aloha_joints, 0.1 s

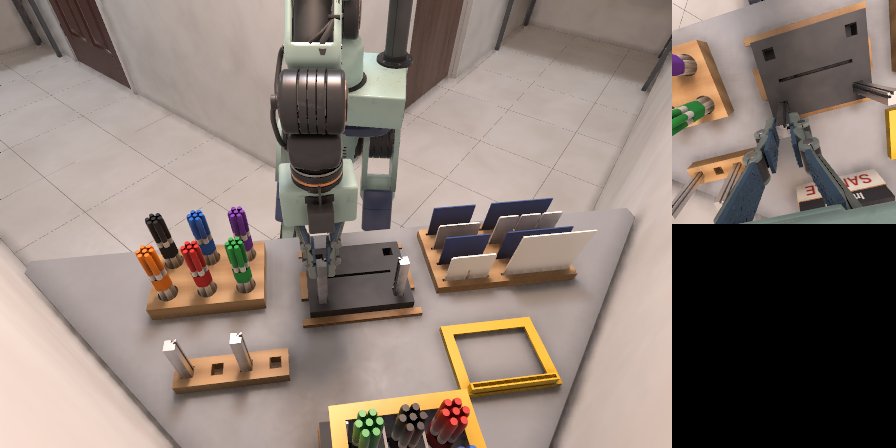R joints -3 31 3 103 -2 46 -7, 517 46 130, 0 0 -100, -25 97 0, 15. Torso joints 362. Base. Camera 887 119 625, -68 -9 -73, -13 99 0
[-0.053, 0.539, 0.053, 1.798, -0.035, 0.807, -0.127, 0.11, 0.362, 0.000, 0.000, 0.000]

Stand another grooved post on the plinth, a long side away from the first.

[-0.054, 0.558, 0.051, 1.805, -0.037, 0.781, -0.126, 0.00, 0.362, 0.000, 0.000, 0.000]
